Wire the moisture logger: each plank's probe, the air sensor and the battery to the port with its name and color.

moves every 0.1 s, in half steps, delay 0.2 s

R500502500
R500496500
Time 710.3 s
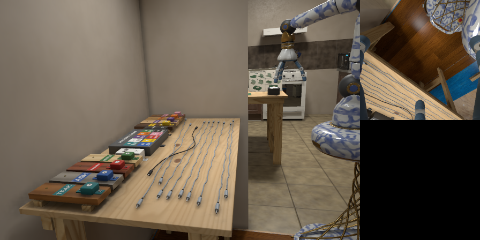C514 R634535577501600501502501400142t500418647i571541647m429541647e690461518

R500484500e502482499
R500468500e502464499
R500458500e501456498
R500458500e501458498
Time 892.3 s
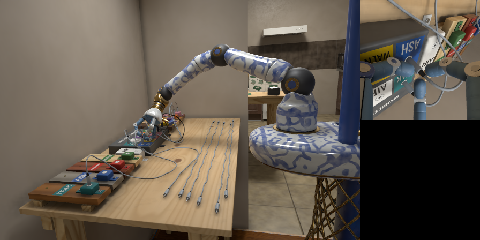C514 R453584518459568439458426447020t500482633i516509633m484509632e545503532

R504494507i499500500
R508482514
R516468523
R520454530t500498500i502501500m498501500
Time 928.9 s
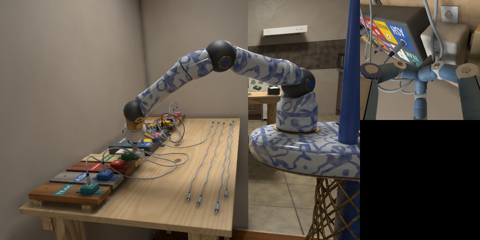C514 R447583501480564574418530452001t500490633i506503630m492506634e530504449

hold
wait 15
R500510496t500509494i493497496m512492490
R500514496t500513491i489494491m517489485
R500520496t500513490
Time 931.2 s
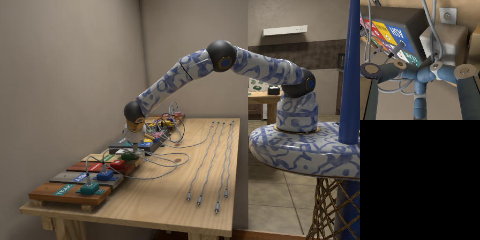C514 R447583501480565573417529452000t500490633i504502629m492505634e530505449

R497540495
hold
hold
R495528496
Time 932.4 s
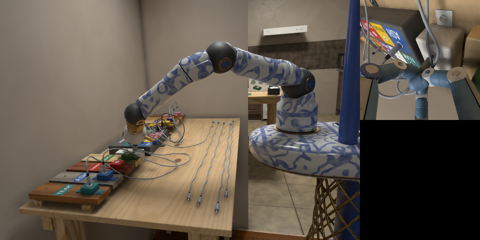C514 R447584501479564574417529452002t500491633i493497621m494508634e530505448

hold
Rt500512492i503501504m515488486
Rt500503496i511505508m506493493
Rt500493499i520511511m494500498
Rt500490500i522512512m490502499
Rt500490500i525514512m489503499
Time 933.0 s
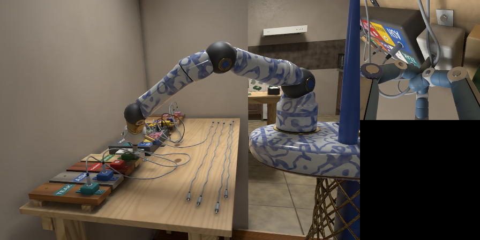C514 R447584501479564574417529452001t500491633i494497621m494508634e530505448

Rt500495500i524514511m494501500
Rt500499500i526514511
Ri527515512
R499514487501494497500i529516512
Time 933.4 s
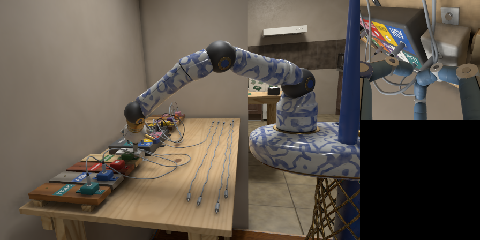C514 R447584502480564574417529452013t500480633i504503624m484510632e530505449

R497514488500486496500i529518512
R495508496499482494500i521516508
R499504503499482494500i511511504
R499504503499482494500i507508503
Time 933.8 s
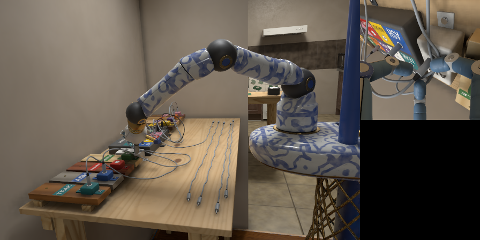C514 R447585500477565572421530447028t500481633i526511634m484509632e531503448

R498506501499480494500i504504502
R499506503499480494500i501501502
R500504504499480494500i499499501
R500504504499480494500i497497500
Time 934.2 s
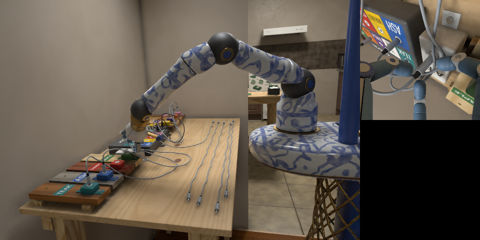C514 R447584501470568567431533436032t500481633i528518636m484509632e533498450

R500502504499480494500i496495499
R500502504499484494500i495493499
Ri494493498
Ri494495498
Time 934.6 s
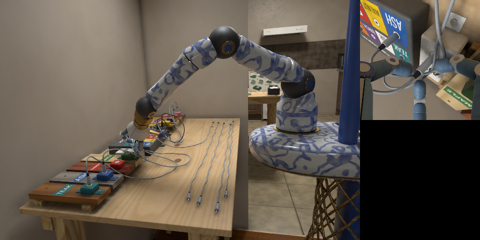C514 R446584501464570561442535426029t500481633i524517636m484509632e534494452

Ri494496497
Ri495497497
Ri496497497
Ri496498498
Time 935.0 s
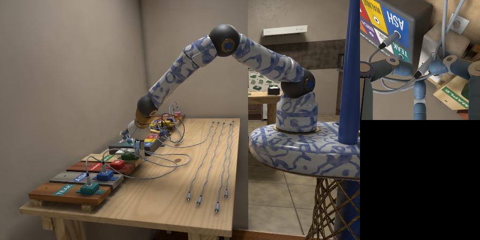C514 R446584501463571560446535424024t500481633i519511634m484509632e534493453

hold
hold
R503500501
R504498500t500503500i499500500m502499500
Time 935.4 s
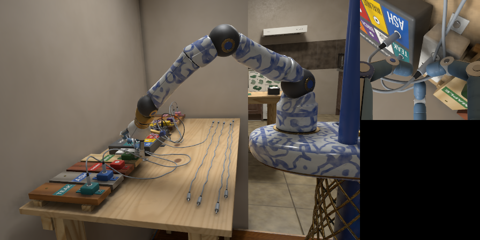C514 R446584501463571560446535424021t500481633i516509632m484509632e534493453

R504498500t500505500i501500501m504498501
hold
Rt500505500i501501501m504498500
Rt500504500i501501500m505497499
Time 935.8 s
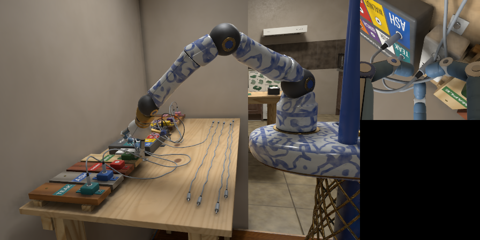C514 R447584501463571560445535424018t500483633i515509632m485508632e535492452

Rt500504500m505497499
Rt500499500m505497500
Rm505497499
Rt500502499i497499499m503498498
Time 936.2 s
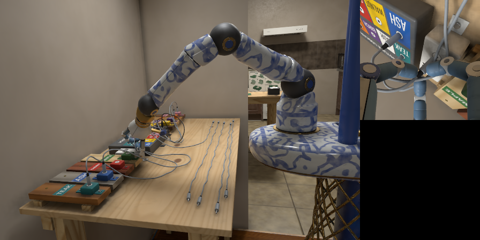C514 R447583501463571560445535424013t500488633i516509632m489507633e535492452

Rt500506497i495497497m505497496
Rt500507496i493496496m506497495
hold
hold
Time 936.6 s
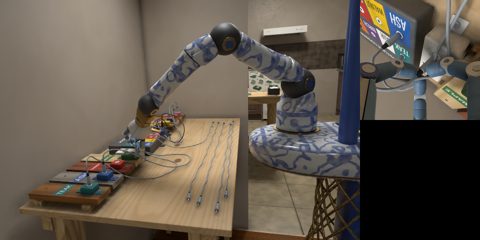C514 R447583501463571560445535424012t500487633i515509632m491506633e535492452

Rt500504497i497499499m503497497
Rt500504498i498499500m503497498
hold
hold
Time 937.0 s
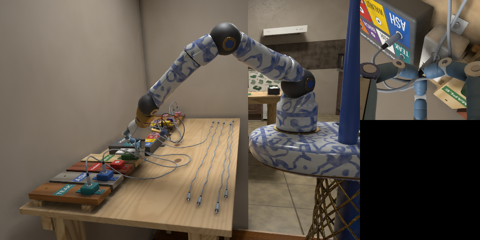C514 R447583501463571560446535424009t500488632i514508630m492506632e535492452

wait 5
R500504500492500495500
R499506498485500490500
R499508498479498489500i497498499m504497497
R501508497479498489500t500505497i496498498m505496497
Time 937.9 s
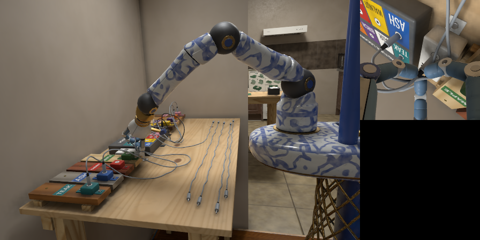C514 R447583501465574557446534423009t500489633i513508631m492506632e535491454

R499510498489500493500m505496497
R500514500495500496500t500506497i496498498
R500518500t500506497i495498497m506495496
R501522502t500506497
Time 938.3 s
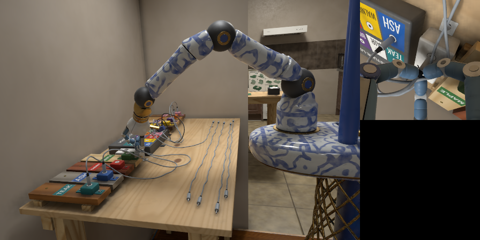C514 R448584500469582549448529419007t500489632i512507630m492506631e534489463

R500526500t500507497i495497497m507495496
R498526501t500507496i494497497m508495495
R500524500t500508496m509494495
R501526502i494497497m509494495
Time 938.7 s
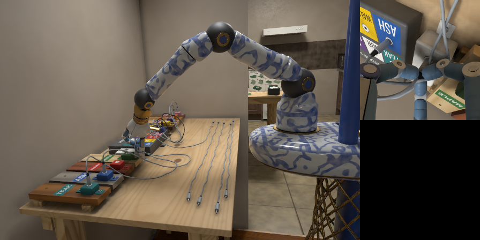C514 R448586500470582548449528419006t500489632i511506629m492505629e533490464

hold
R501522502t500510494i493497497m511494495
R501516502i493497496m512494494
R501508502
R499504503t500511492i492496494m513493492
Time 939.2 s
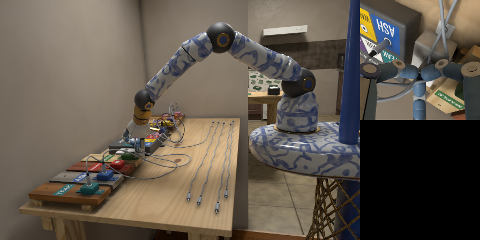C514 R448587500469582548449528419006t500489632i510505628m491504629e533490464

R499502503
R501500502t500512492i490495494m514492491
R500498500
Rt500509494i494497497m510494494
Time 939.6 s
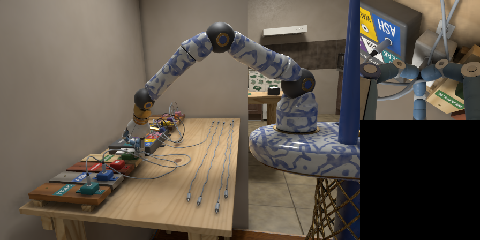C514 R448586500470582548449528419005t500489632i510505628m492504630e533490464

hold
Rt500509493m511494493
hold
Rm510494493
Rt500505495i496498498m506496496
Rt500497498i502501502m498501500
Rt500492500i506504504m492504502
Rt500492500i507504504m491505502
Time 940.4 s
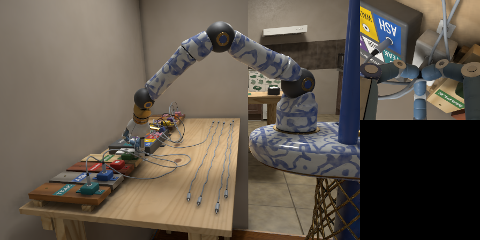C514 R448586500470582548449529419005t500490633i510506629m492505631e533489464

Rt500494500m492504501
Rt500498500i502501501m497502501
Rm499501500
R502500499t500498500i502501500m499501500
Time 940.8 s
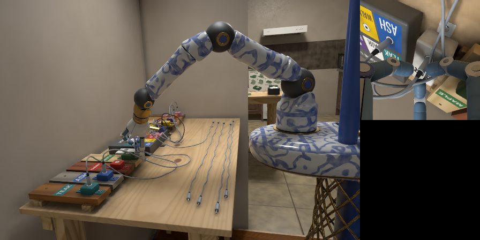C514 R448586500470582548449529419021t500481633i516509633m484509633e533489464

R507482491
R511464484
R513456478
R515454477t500498500i502501500m498501500
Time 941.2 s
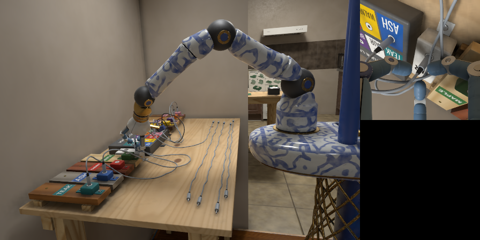C514 R448583499470582548449529419025t500479633i518510633m482510633e534488464

R515450477t500493500i507504500m493504500
R513448478t500491500i508505500m491505500
R513448478m493504500
R513448478t500496500
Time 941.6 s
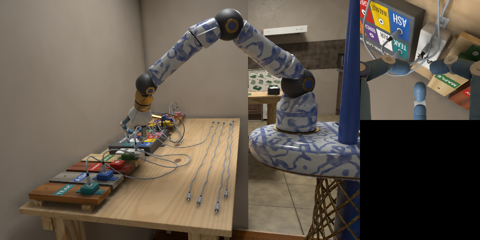C514 R452570494470582548449528419038t500473633i523513633m477513633e541479462

R513458483
R509472488
R503486494
hold
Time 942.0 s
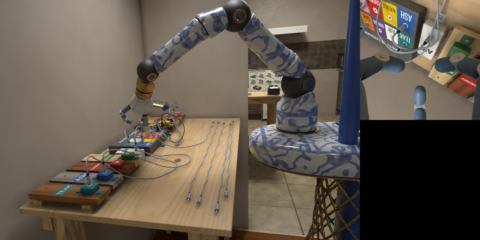C514 R454561490469582548449528419046t500469633i526515633m473516633e545474462

hold
hold
R518502519501500497500t500504500i495497500m504497500
R539502542500500496500
R560502567500500493500i495497500m505497500
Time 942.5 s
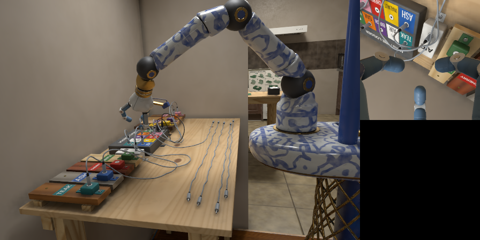C514 R454560489470582548449529419046t500469633i527515633m473516633e546473462

R575502583501500490500t500503500i499499500m502499500
R581502589500500488500t500508497i491495495m509495495
R582502591500500488500t500502500i498499500m502499500
R583502593502500487500t500503498i493496496m506497497
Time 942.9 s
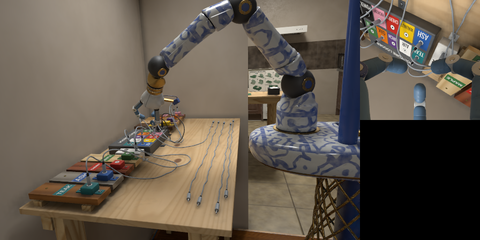C514 R469560505475584548451532419035t500474633i522512633m478512633e555465470

R580504592502500487500t500511494i485491489m515491490
R578506593502500487500t500501500i499500500m502499500
R577506594502500487500t500497503i507504504m494504504
R572508594502502487500
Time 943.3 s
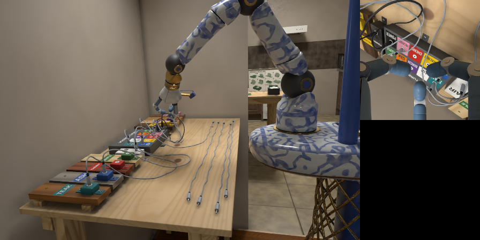C514 R487560525482585549454537419011t500483628i510505626m489506626e562459478

R569512596500502488500m494504503
R565516598500500488500
R562516601502500487500
R560518602503500489500
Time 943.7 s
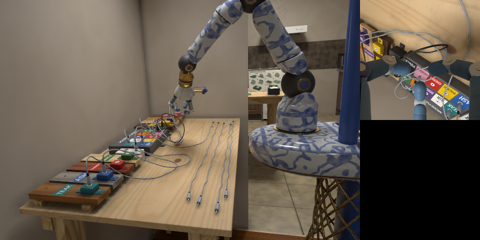C514 R501561544489586549457540419029t500477633i519511632m481511632e565458484

R557520604503500489500
R553524606503500489500e490514546
R553526608500500488500e488518551
R551526609500500488500e493522560
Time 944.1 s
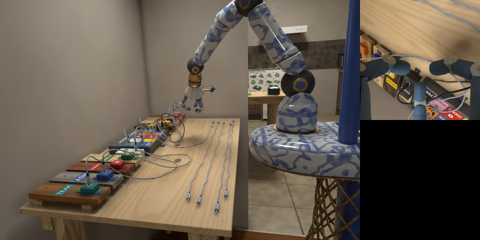C514 R516565569497586550462545419030t500477633i520511632m481512632e562461497

R550526608503500489500
R548526609503500489500
R548528609503498489500
R548530604504498491500
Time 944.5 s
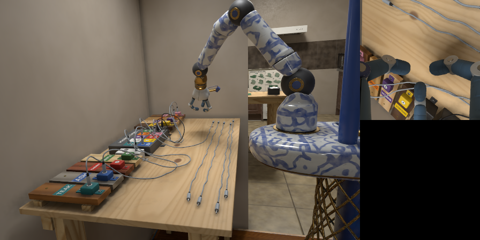C514 R526570590504586550465548419030t500477633i520511632m481512632e560466508

R545530596502500492500
R541534585502500492500
R536540572503500494500
R531544561503500494500
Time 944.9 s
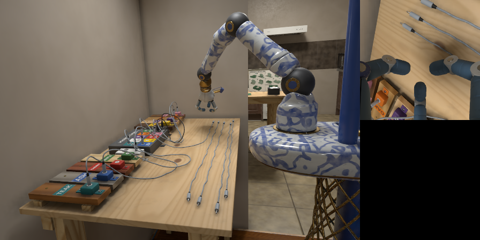C514 R538577615511586550470551420030t500477633i520511632m481512632e561478527

R528546551
R525550546502498496500
R524550541502498496500
R519540533501500497500
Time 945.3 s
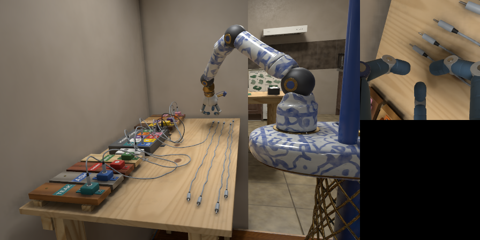C514 R546587628515585551473553420030t500477633i520511632m481512632e561488537

R513528522
R509516511502500499500
hold
hold
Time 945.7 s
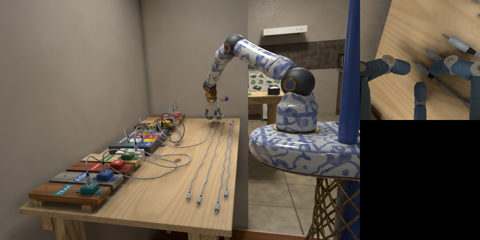C514 R550594635516584551474554420030t500477633i520511632m481512632e561494541

hold
hold
hold
R487514498499494498500t500502500i499499501m501499501
R480524498498490497500t500508496i492495495m508495495
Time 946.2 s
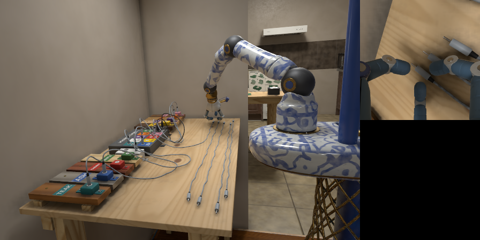C514 R550594635517584552474554420030t500477633i520511632m481512632e561494541

R483526499500492496500t500503500i499499500m501499500
R487524498501494497500t500504498i494497497m506496497
R493522500t500511494i485492490m515491490
R498520501t500501499i498499499m503499499
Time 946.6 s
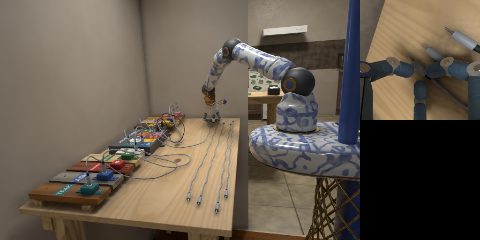C514 R546599635516584552480554419021t500482631i516509630m484509631e560497542

Rt500496503i505504505m495503504
Ri511507509
Ri511508509
Ri510508508
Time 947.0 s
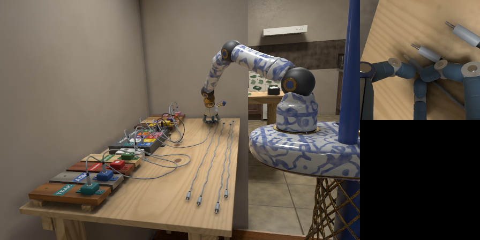C514 R545601635516584552481555418013t500483631i510505628m488507630e558499542

R503508501i508506505m498501501
Ri506506503
Rm498502501
hold
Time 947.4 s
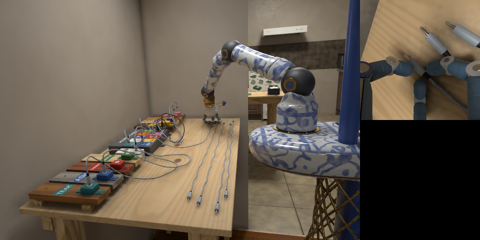C514 R545601635516584552481555418021t500481632i517509634m485508632e559499542

Rt500505500i496499500m503499501
Ri495498499
Rt500505500i494498499m504498500
Rt500504500i494498499m505498500
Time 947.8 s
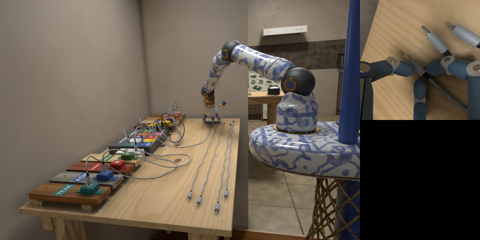C514 R545601635516584552481554418019t500483632i517508633m485508633e559499542

Rt500504500i495498500m505498500
Rt500504500i496498500
Rt500499500i501500500m505498500
Rt500501499i497498498m503499498
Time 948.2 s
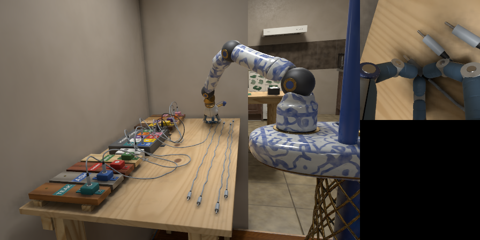C514 R546601635515584552481555418009t500488632i511507633m489505633e559499542

Rt500503498i494497496m506497496
hold
hold
Ri494497496
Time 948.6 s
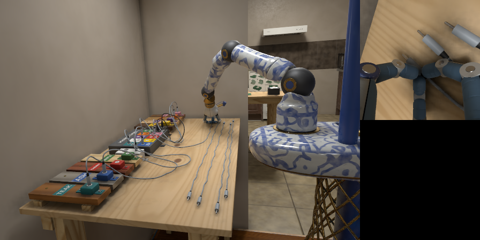C514 R546601635515584553481555418006t500490631i510505633m491504633e558499542

R502502499t500502500m506498496
R502496499
R500490500i493497495m507497495
R500486500i494497496m506498496
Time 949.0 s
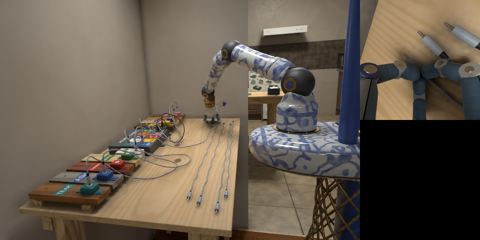C514 R546601635515584552481555418004t500491630i510505633m491504633e558499542

R500482500t500500501i495498497
R500478500
R501472502
R501466502
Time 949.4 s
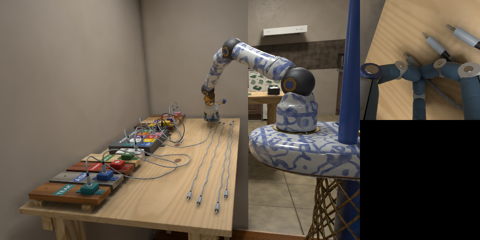C514 R546597634515584552481555418002t500493630i509504632m491504633e559497541

R500470500
R499484498
hold
hold
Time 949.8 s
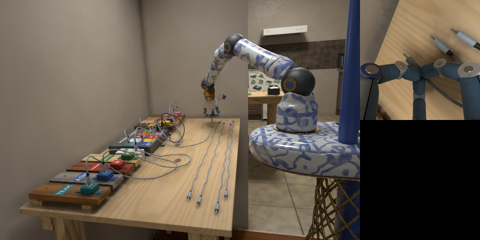C514 R546590635515584553481555419002t500492630i509504632m491504633e561493540

hold
hold
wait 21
R493486492
R483466482
